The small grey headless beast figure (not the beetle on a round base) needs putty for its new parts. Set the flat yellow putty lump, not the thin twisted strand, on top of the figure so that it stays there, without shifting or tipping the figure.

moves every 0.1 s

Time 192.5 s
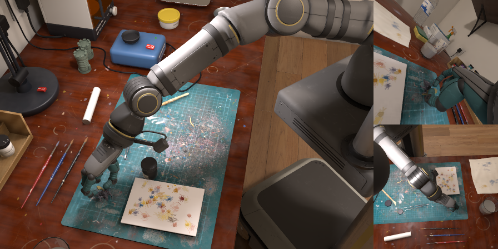C550 R455669348487598487426481435003t520531591i517556597m505536563e546604407

hold
hold
hold
R501499500
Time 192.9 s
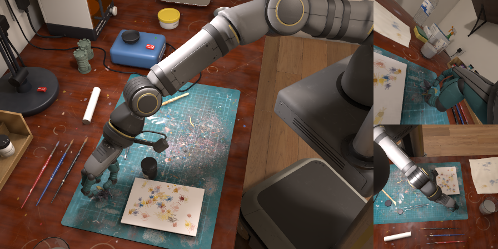C550 R455669348487598487426481435003t520531591i517556597m505536563e546604407

R501499499
R502499498
R502499497
hold
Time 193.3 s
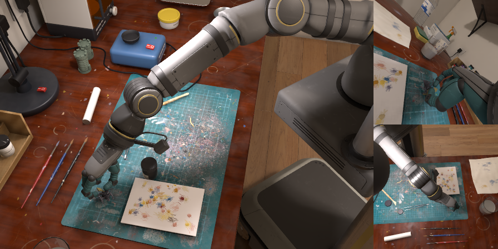C550 R455669347487598487426481435003t520531591i517556597m505536563e546604407

hold
hold
R501499501
hold
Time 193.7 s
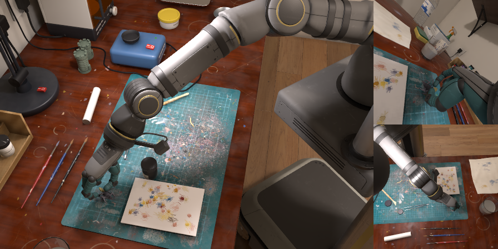C550 R456669347487598487426481435003t520531591i517556597m505536563e546604407

hold
hold
hold
hold
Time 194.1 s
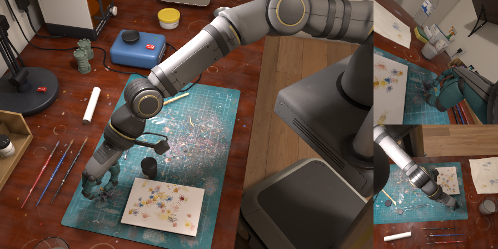C550 R456669347487598487426481435003t520531591i517556597m505536563e546604407

hold
hold
hold
hold
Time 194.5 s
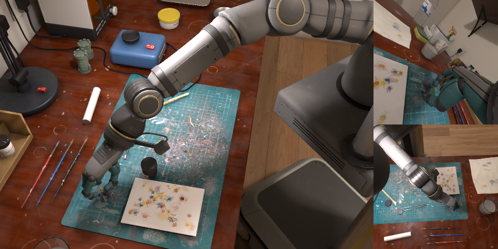C550 R456669347487598487426481435003t520531591i517556597m505536563e546604407

hold
R500498501
hold
R500497502
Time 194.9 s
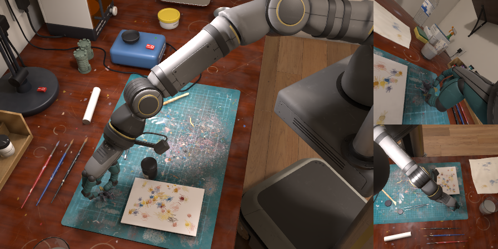C550 R456668347487598487426481435003t520531591i517556597m505536563e546604407

R500497502
hold
hold
hold
